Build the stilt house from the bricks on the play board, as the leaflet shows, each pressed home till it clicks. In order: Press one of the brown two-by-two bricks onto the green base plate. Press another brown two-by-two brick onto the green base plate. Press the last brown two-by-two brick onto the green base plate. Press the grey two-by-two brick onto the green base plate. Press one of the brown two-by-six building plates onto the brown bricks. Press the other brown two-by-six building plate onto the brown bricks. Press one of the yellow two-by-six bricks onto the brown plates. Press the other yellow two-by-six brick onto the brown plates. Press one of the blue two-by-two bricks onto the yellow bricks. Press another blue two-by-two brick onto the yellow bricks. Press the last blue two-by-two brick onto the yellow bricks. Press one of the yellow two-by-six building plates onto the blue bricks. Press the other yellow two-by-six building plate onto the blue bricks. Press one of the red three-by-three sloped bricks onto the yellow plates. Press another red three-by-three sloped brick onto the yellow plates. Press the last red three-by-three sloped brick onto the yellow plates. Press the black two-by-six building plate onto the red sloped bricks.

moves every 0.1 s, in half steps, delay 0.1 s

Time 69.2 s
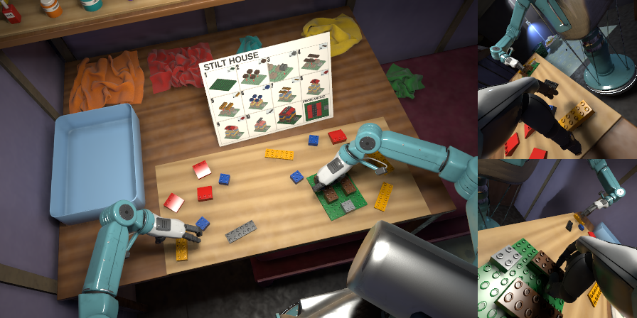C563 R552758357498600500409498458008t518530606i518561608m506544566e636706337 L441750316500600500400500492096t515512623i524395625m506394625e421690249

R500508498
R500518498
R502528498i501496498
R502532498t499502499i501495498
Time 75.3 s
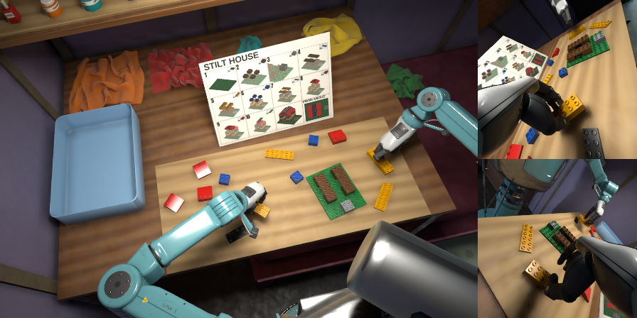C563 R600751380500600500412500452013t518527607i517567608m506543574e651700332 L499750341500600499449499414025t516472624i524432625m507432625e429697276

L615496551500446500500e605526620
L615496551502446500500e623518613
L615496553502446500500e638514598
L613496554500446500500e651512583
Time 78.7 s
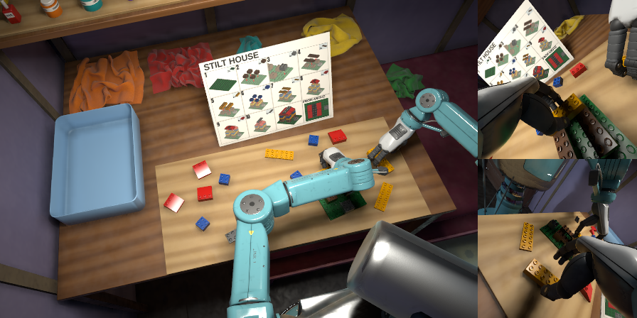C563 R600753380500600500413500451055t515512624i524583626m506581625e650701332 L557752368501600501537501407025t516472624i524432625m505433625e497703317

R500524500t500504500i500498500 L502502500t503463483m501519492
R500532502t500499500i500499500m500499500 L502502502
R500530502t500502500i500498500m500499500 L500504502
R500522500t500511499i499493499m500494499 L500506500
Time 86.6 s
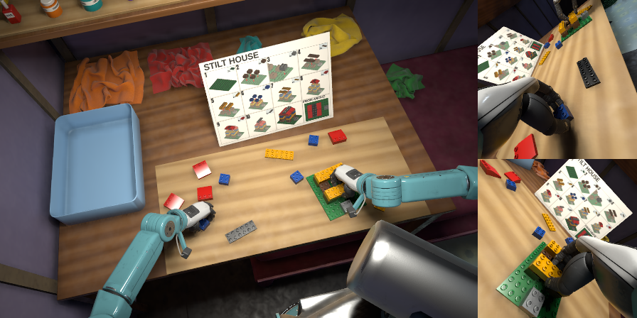C563 R562752352498600500458499591025t514525624i522566625m504565625e647706332 L457761331500600500436500423029t515476625i524432625m506432626e421692248

Rt502540482 Lt502479493i499509497m500510495
Lt503466486i498517495m499517492
R500506500 Lt504463484i498518494m499519492
R500514500 Lt504462483i498520493m499520491
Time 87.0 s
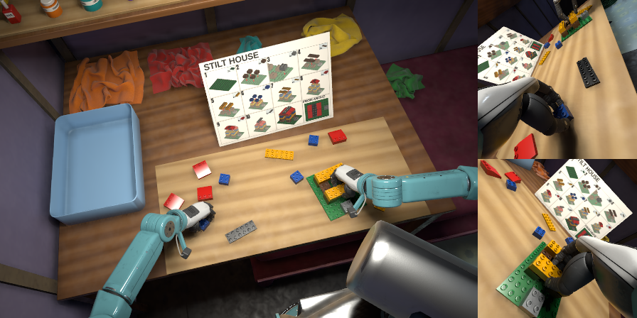C563 R562752352498600500458499591025t514525624i522566625m504565625e648706332 L457761330500600500436500423026t516474624i524432625m506433625e421692248

R500524500 Lm499521491
R502532500 Lt504463484
R502536500t506541482 Lt503464485i497519494m499520492
R502536500 Lt503466486i497518494m500518492
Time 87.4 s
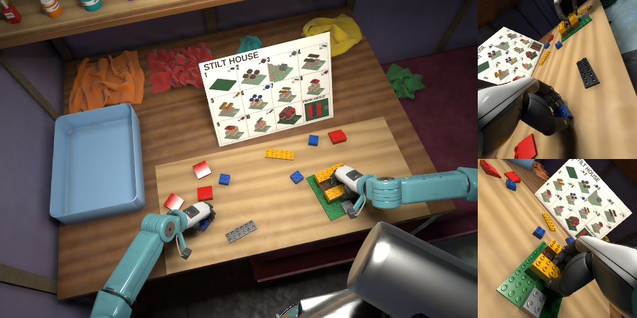C563 R562753352498600501458498591025t514525624i522565625m504565625e647707332 L457761330500600500436500423025t516473624i524433625m505433625e421692248

R502538500e500508496 Lt503468488i497517495m500517493
Lt502470489i498515496m500516494
R502536498 Lt502472490m500515494
Lt502473490
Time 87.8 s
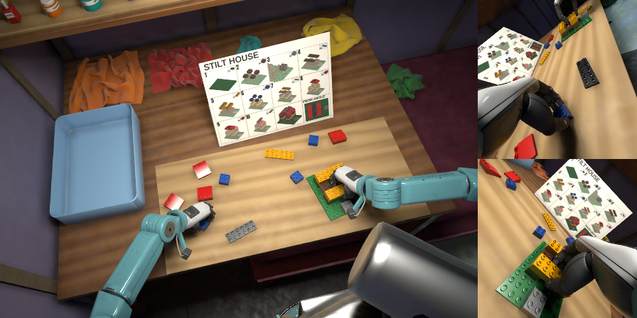C563 R562754353497600501458498591025t514524624i522564625m504563624e648707332 L457761330500600500436500423025t516473624i523433625m506433625e421692248

Lt502474491i498514496m500514494
Lt502475492i498513496
hold
Lm499513495
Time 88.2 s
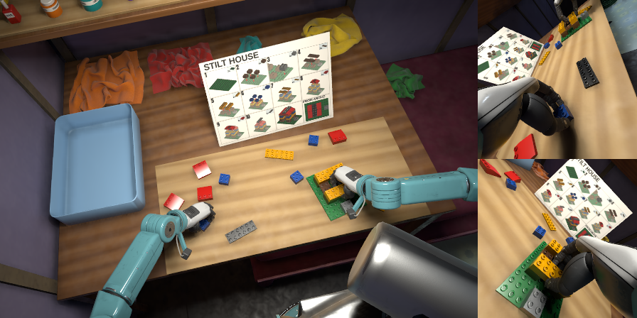C563 R562754353497600502458498591025t514524624i522564624m504563624e648707332 L457761330500600500436500423026t516474624i524433625m507433625e421692248

hold
L498502504t502473491m499514495
L498504506t502471490i498514496m499514494
Lm499515494
hold
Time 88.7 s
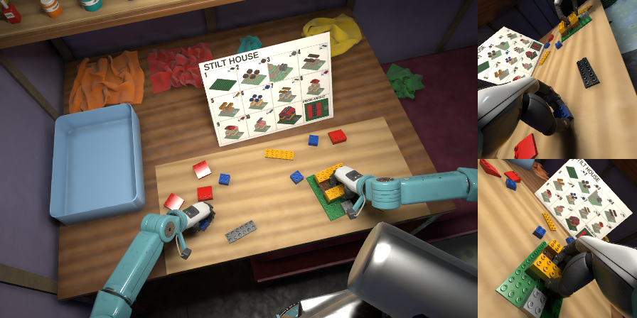C563 R562754353497600502458498591025t514524624i522564624m504563624e648707332 L457761330500600500436500423026t516474624i523433625m507433625e421692248

Lt503471489
hold
R502526498t505538485i499483494m501485494 L500496504t504463485i498518494m499519492
R502512498t504535487i500485495m501486495 L500484504t504462483i498519493m499520491
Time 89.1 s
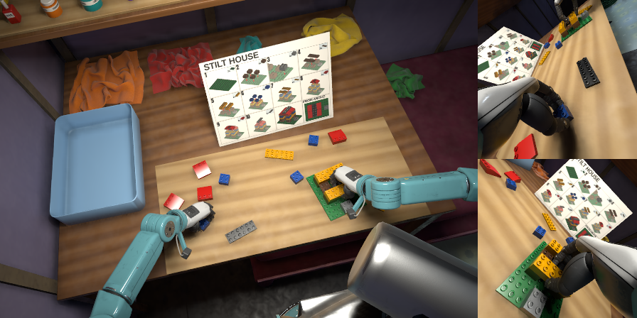C563 R562754353497600502458497591025t514524624i522564624m504563624e648707332 L457761331500600500436500423026t516474624i523433625m506433625e421692249

R502504498t502518496i500492498m501493498 L519474511500502500500i498520493
R502502498t499500500i499500500m499499500 L551470519500506500500t504462483e502494528
Rt499499500i499500500m499500500 L582472529500510500500
Rt499499500i499501500m499501500 L602478538500514500500
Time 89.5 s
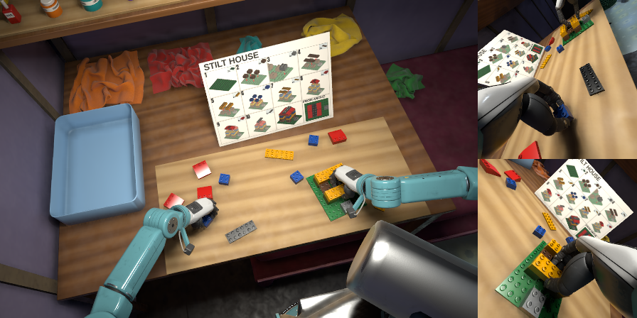C563 R562753353498600500458499591027t515522625i523564625m506564624e647707332 L462756333500600500434500425025t516473624i524433625m506434625e421691251

R500496498t499499500i499502500m499502500 L615482543500516500500
R500486500t500498499i499503499m499502499 L619484543500516500500
R508472502t500493499i500510500m500510500 L619484543500516498500e538504598
R526458500t501492499i501511500m501511500 L619484543502516498500e546500600
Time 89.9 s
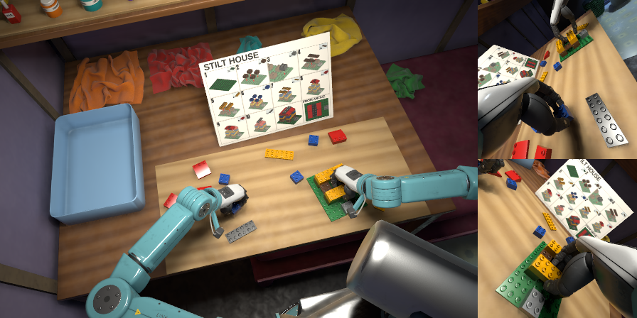C563 R562752352498600500458499591032t514520625i522567625m504566624e647706332 L485752341499600500426499432025t516473624i524433625m507434625e425693269

R554460497t501495500i502508501m502509501 L619482543502516500500
R586474497t501500501i502504501m502505501 L619484541500516500500
R608486500500500498500 L619482543500514500500
R615490505e601460416 L619484543500514500500e583496585
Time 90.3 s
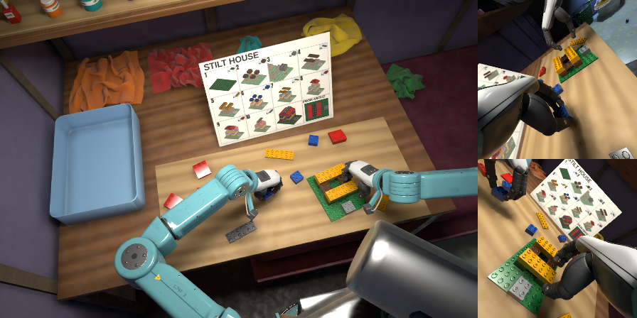C563 R573745352498600500458499591049t515514624i523577625m506577625e658701327 L510748351500600500419499442025t516473624i524433625m507434625e437694290

R615492507t500501500 L619484543502516500500e589494579
R617492507 L617486541502516500500e596496571
R610494500498500498500 L617488541502516500500e602498562
R594494491 L619492543502516498500e611502556
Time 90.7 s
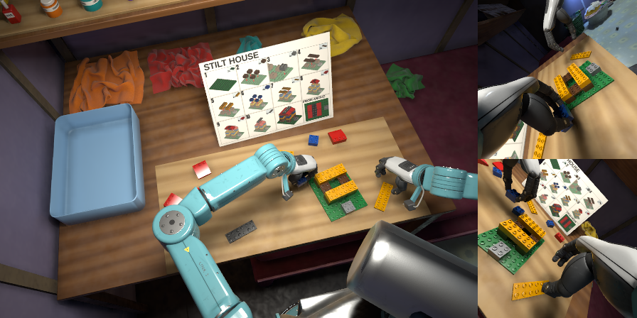C563 R598743353499600500458499591047t515516625i524578626m506578625e679692307 L536745360499600499413499451025t516473624i524433625m507434625e456693307

R567498488500500498500 L613498542500514498500e613506544
R538504492 L598500536500512500500e606506530
R516508495 L572504526502510500500e581504517
R504508498 L539508516
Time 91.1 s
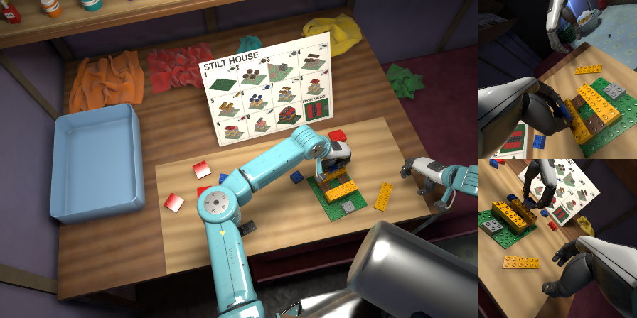C563 R613742351500600500458500591047t515516625i524578626m506578625e686687292 L559743368499600499408499461025t516474624i524433625m507434625e480693317

L514510507
R498504500 L504508504
hold
L500504500
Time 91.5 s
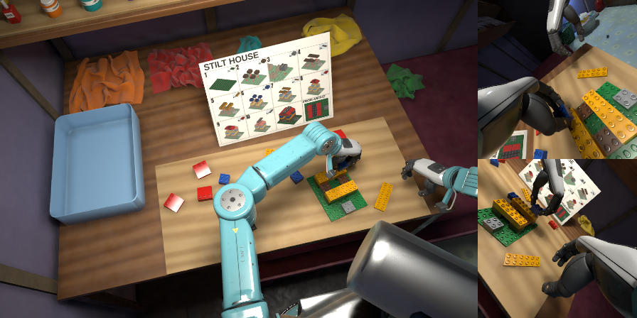C563 R613743351500600500458500591047t515516625i524578626m506578625e686687291 L565745370499600500407499463025t516474624i524433625m507434625e487694318

R500500500
L498502500
hold
hold
hold
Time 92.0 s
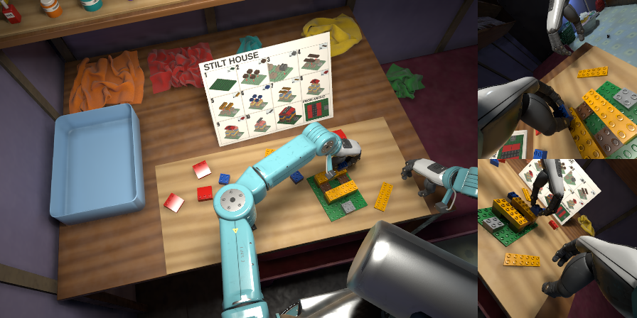C563 R613743351500600500458500591047t515516625i524578626m506578625e686687291 L565745370500600500407500463025t516474624i524433625m507434625e487695318

hold
L500500498
L500500496
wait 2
L502500500500502500500
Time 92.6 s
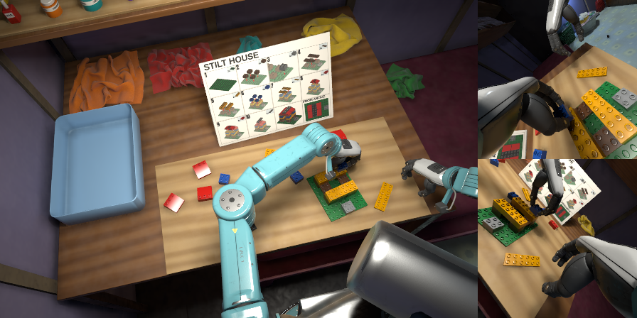C563 R613743351500600500458500591047t515516625i524578626m506578625e686687291 L565745370500600500407500463025t516474624i524433625m507434625e486695318

hold
L502500498500500500500
L502502494500498500500
L502506494
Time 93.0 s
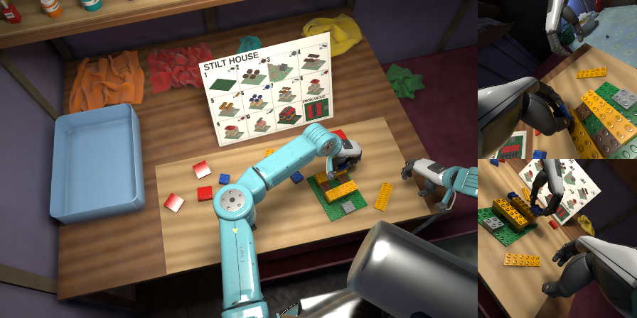C563 R613743351500600500458500591047t515516625i524578626m506578625e686687291 L565745370500600500407500463025t516474624i524433625m507434625e486695318

L500508496500498500500
L500508500
L502508500
L502506500
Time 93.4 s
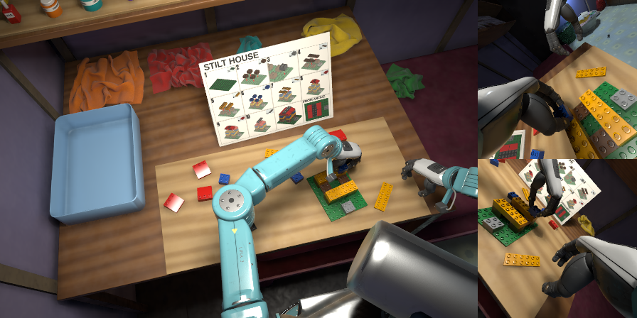C563 R613743351500600500458500591047t515516625i524578626m506578625e686687291 L565747369500600500407500462025t516474624i524433625m507434625e486695318

L500504502
L498502500
L496502498
L498502498
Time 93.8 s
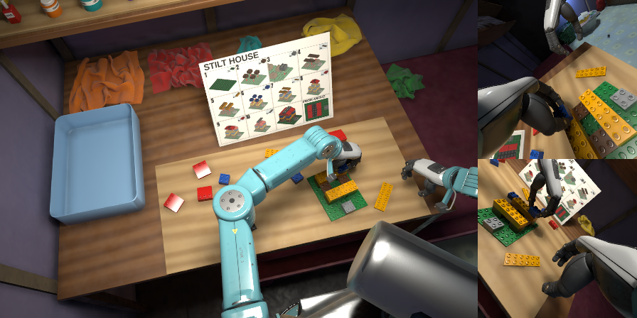C563 R614743351500600500458500591047t515516625i524578626m506578625e686687291 L565747369500600500407500462025t516473624i524433625m507434625e486696318

L500502498
L502502498
L502504500
L500508502
L500516502
L500522500
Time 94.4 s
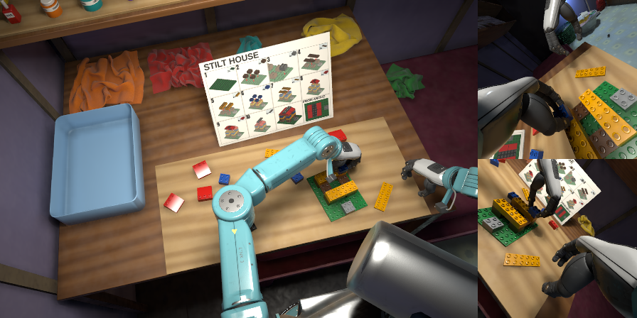C563 R613743351500600500458500591047t515516625i524578626m506578625e686687291 L565747369500600500407500462025t516474624i524433625m507434625e486696318

L500528500
L500528500
hold
hold
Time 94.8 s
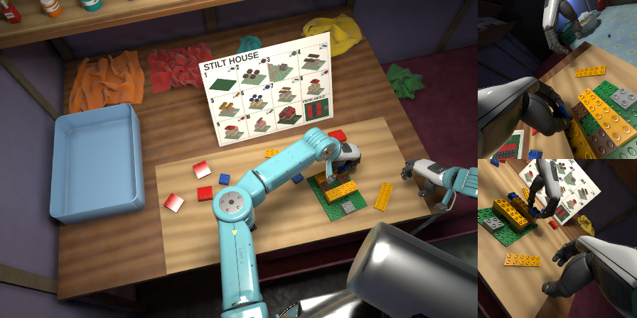C563 R613743351500600500458500591047t515516625i524578626m506578625e686687291 L565748369500600501408501462025t515474624i524434625m507434625e486697318

L500514500t504463484i498517494m499518492
L500504500t503472490i498512496m499513495
L500502500t501490498i499504499m500505499
R498498502 L500500500t500501500i500499500m500499500
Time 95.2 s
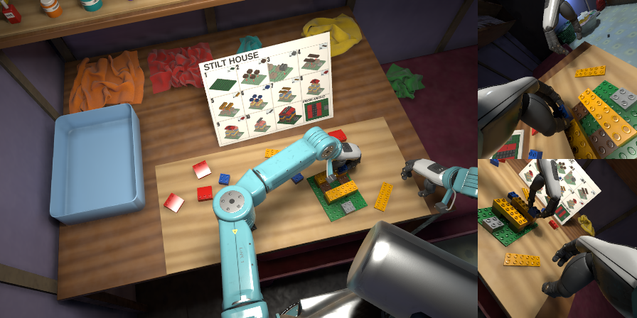C563 R613743351500600500458500591047t515516625i524578626m506578625e686687291 L565748369500600500407500462026t515475624i524434625m506434625e486696318

R488498509500502500500 Lt500501500
R475498519500506500500 L500498500t500502500i500499500m500499500
R450498539500514500500 L500488500t500502500i500498500m500498500
R425496558500520500500 L496476500t500505500i500494500m500494500
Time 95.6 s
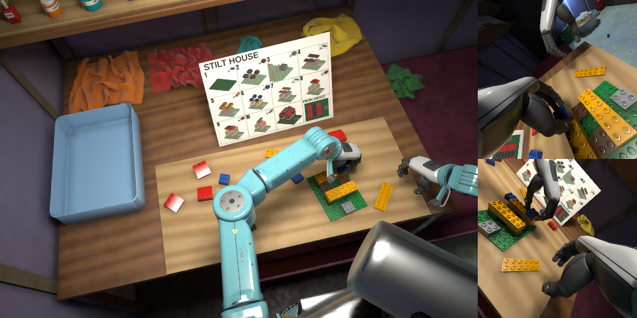C563 R610743354500600500461500592047t515516625i524578626m506578625e685688295 L565748369499600500407499462030t515478624i524432625m507432625e486696318

R408494573500524500500 L478466501500494500500t500509500i500489500m500489500
R400494578500528500500 L454466501500488500500t500507500i500492500m500492500e454472495
R396494580502528500500e386520611 L422478501500478500500t500504500
R394494580502528500500 L396492500500472500500
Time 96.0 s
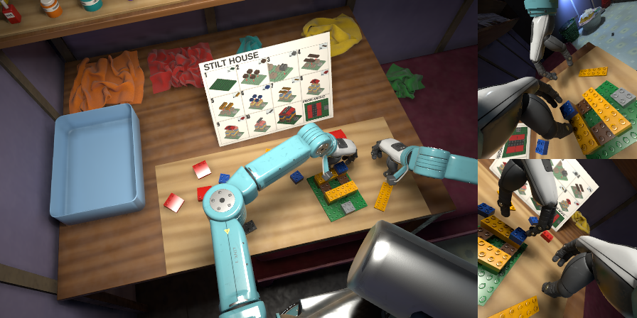C563 R590742369500600499478501598047t515516625i524578626m506578625e669696319 L559741369499600500410500456047t515485624i524423625m507423625e481692317

R394496580502528500500 L384506499498468500500t500499500
R396498580502526500500 L382512499498466498500
R400512578502526500500 L382516499500466500500e415498453
R402526578502526500500 L382516501500468500500e423496450
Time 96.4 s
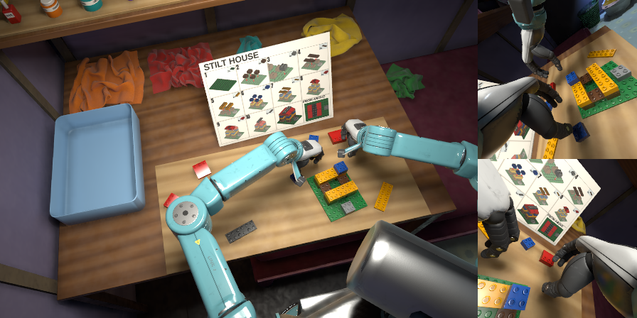C563 R568741386500600499498501600047t515516625i524578626m506578625e642698337 L534743369500600500423500436047t515484624i524422625m507423625e461691310

R410534571502524500500 L384516501500468500500e431500450
R423536561504520500500 L384518499498468500500e437504448
R450530541504514500500 L384516499500468500500e443502447
R475520521 L384516499500466500500
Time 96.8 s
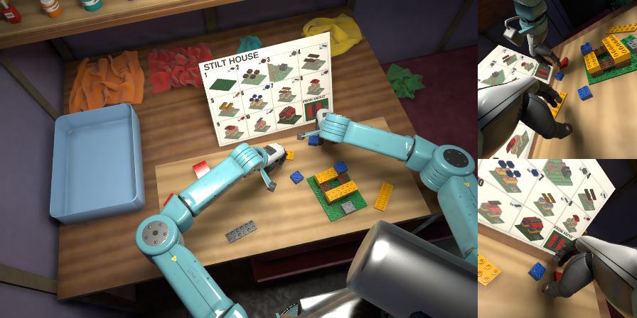C563 R550748400500600499515501599047t515516625i524578626m506578625e614700342 L509746369500600500441500420047t515484624i524422625m507423625e445691299

R495514510502502500500 L384516499500466502500
R498510504 L386516501500468502500
L396514500500472500500
L412512499500476500500
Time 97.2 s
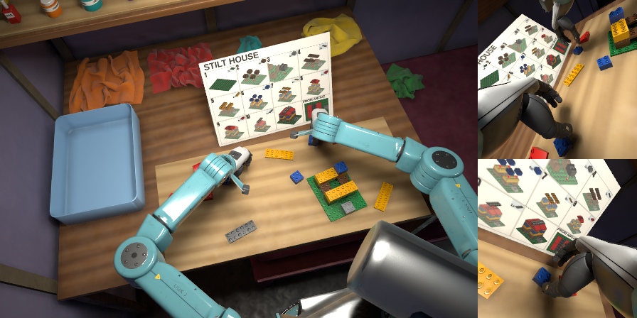C563 R548751402500600500517500599047t515516625i524578626m506578625e608701341 L484749368500600500462500408047t515484624i524422625m507423625e435692288

R502502502 L440508499500484500500
L466504500500490502500e493494490
L486502501
L496500500500498500500
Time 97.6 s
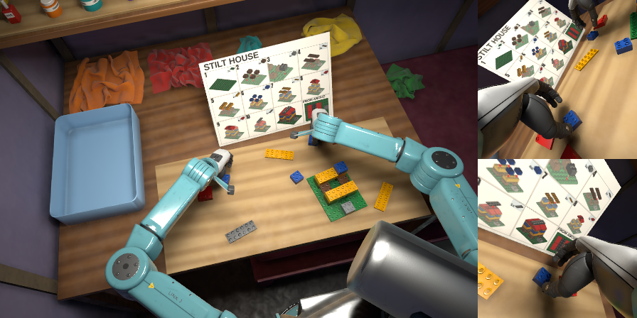C563 R548751402500600500516500599047t515516625i524578626m506578625e608701341 L473751368500600500472500404047t515484624i524422625m507423625e432692282

hold
hold
R500512500500504500500
R500524502500508500500
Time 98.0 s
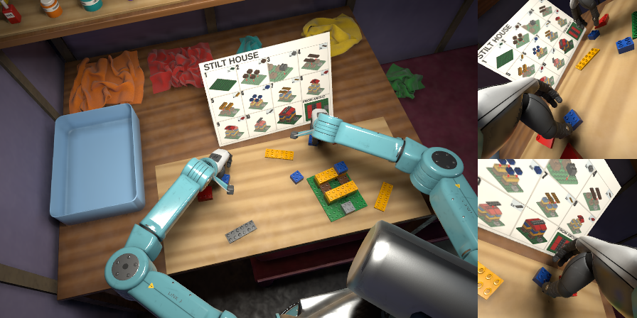C563 R548751402500600500517500599047t515516625i524578626m506578625e608701341 L473751368500600500472500404047t515484624i524422625m507423625e432692282

R500534502500508500500
R500534502
R500532500
R500524500t500503500i500496500m500497500
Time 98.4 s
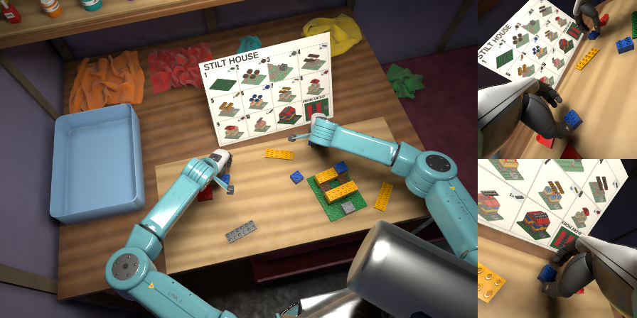C563 R548758402500600500521500598047t515516625i524578626m506578625e606704340 L473751368500600500472500404047t515484624i524422625m507423625e432692282

R500514500t500509500i500491500m500492500
R500508500t500512500i500487500m500488500
Rt500512500i500491500m500488500
Rt500504500i500493500m500495500
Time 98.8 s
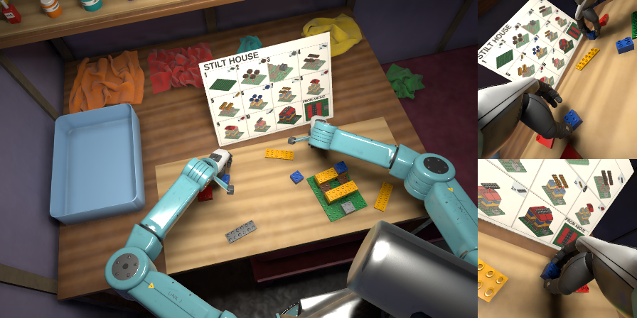C563 R548761402500600500521500598030t515524625i524568626m506569625e606706339 L473751368500600500472500404047t515484624i524422625m507423625e432692282

Rt500506498i499494498m500497498
Rt502522493i498488496m500491496
Rt504535486i497483493m499485493
Rt504537484i497482493m499484493
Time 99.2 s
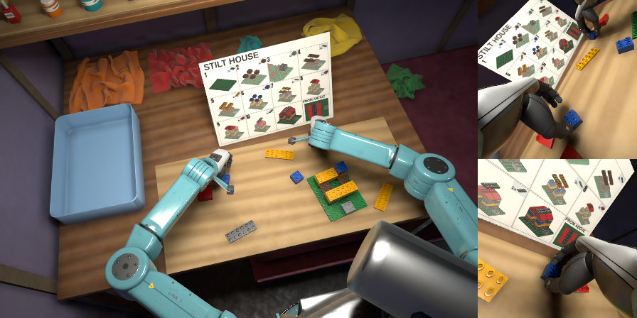C563 R548761402500600500521500598027t515525624i524566625m507567625e606706339 L473751368500600500472500404047t515484624i524422625m507423625e432692282

R500498500t505538484i497480493m499483493
R500490500t504538483i497479492m499482492
R500478496500498502500
R501466476500488502500e533482508
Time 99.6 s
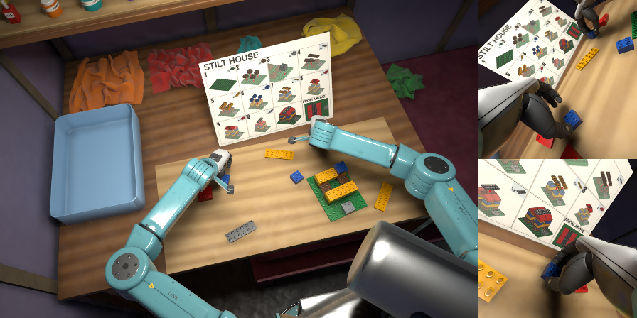C563 R548760402500600500521500598025t515527624i523566625m506567625e606706340 L473751368500600500472500404047t515484624i524422625m507423625e432692282

R503456450500478500500
R503452422500468498500
R504456402500458498500
R504458394498454500500e574486498
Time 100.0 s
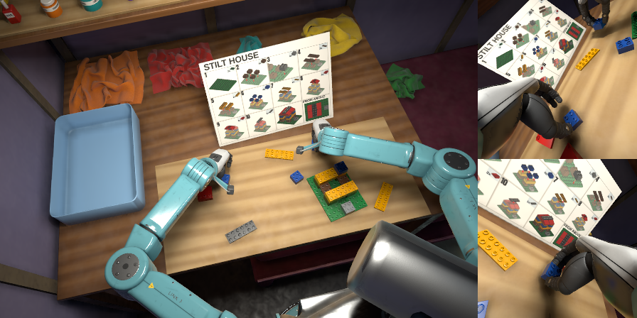C563 R549751390500600501502499600025t515527624i522567625m505567625e616703341 L473751368500600500472500404047t515484624i524422625m507423625e432692282

R506464393498454500500e564484496
R504476404498458498500
R503490418498464498500
R501500446498476500500
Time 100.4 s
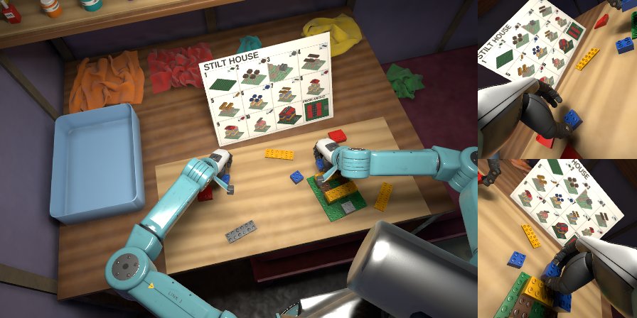C563 R550744369500600501471499596025t515527624i522567625m505567625e629700340 L473751368500600500472500404047t515484624i524422625m507423625e432692282

R500506472498488500500
R499508490
R500508498498498500500
hold
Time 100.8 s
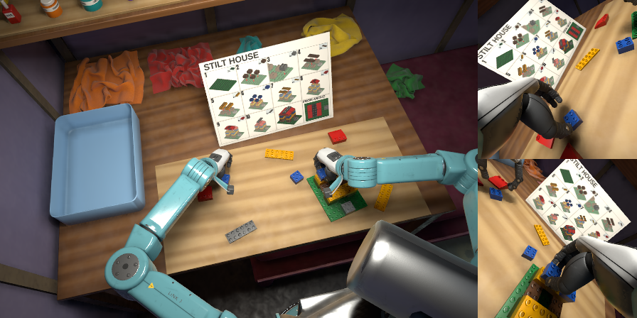C563 R550745363500600500463500593025t515527624i522567625m505567625e633701339 L473751368500600500472500404047t515484624i524422625m507423625e432692282

R500502500
hold
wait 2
R498506498500498500500 L500512500500492500500
R498512498502496500500 L500524500500484500500
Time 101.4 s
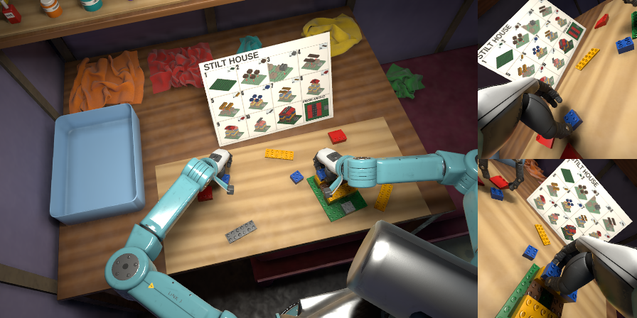C563 R550746363500600500463500593025t515527624i522567625m505567625e633702339 L473751368500600500472500404047t515484624i524422625m507423625e432692282

R498512500 L502534498498486500500
R498508502 L500536498
R498504500t503537483 L500534500500498500500
R498502498 L500524500t500497500i500502500m500503500
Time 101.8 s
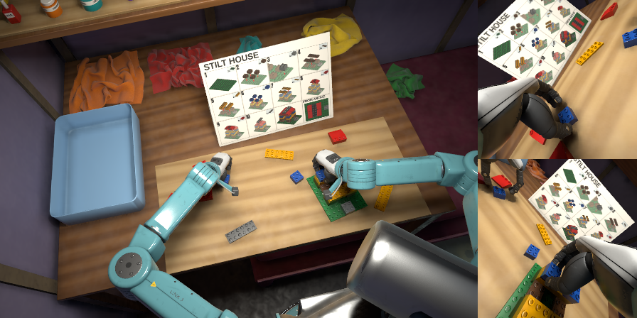C563 R549748363500600501461499592025t515527624i522567625m505567625e633703339 L473757368500600499480499402047t515484624i524422625m507423625e432695283

R500502496 L500516500t500492500i500508500m500508500
R504502496 Lt500488500i500511500m500512500
R504502500 L500502500t500489500i500511500m500512500
R502502504 Lt500491500i500504500m500505500
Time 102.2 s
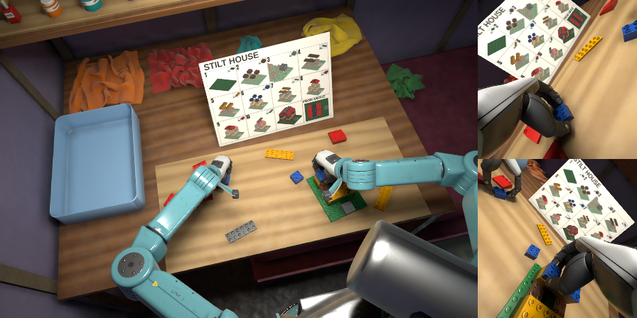C563 R549748362500600501461499592025t514527624i522567625m505567625e633703339 L473761368500600500481500402034t515478624i524429625m507429625e433697283

Lt500495499m500503499
R500504502 Lt502479493i499508497m499510495
R500510500 Lt504466486i498516495m499517492
R500518500 Lt504463484i498518494m499519491
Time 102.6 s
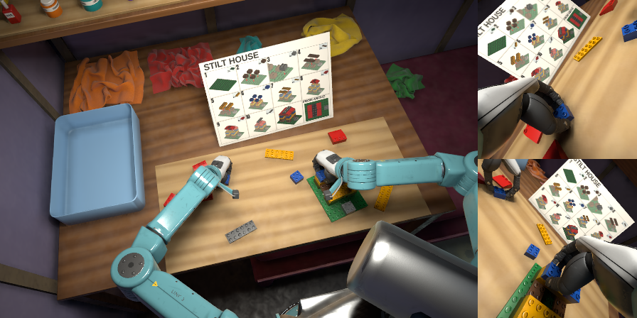C563 R549748363500600501461499592025t514527624i522566625m505567625e633703338 L473761368500600500481500402027t515475625i524432625m507433626e433697283

R500526500 L500500502t504462483i497520493m499521491
R500528500
R500526500t505538484 Li497520494
Lt503465485i498519494m498520491
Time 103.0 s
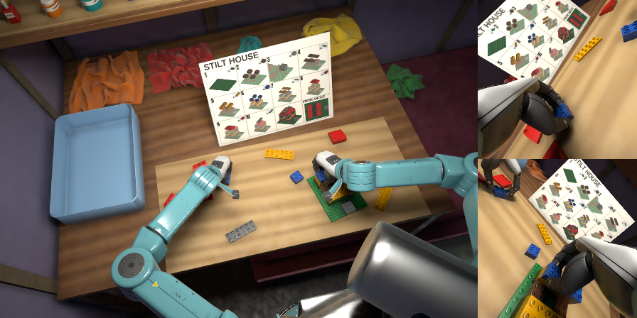C563 R549749363499600502461498592025t514526624i522566625m505566624e633704338 L473761368500600500481500402025t516473624i523433625m507433625e433697283

Lt503467487i498518495m498519492
Lt502469488i498517495m498518493
Lt502471489i498516495m499517493
Lt502473490i498515496m499516494
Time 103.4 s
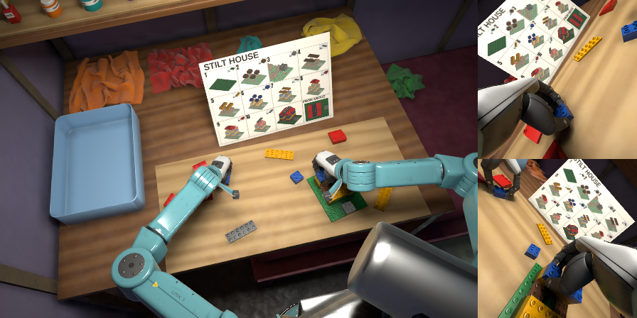C563 R549749363499600502461498592025t514526624i522565625m505566624e633704338 L473761368500600500481500402025t516473624i524432625m506433625e433697283

L498502504t502474491i498514496m499515494
Lt502475491m499515494
L498502504i499513496m500514494
Lt501475492
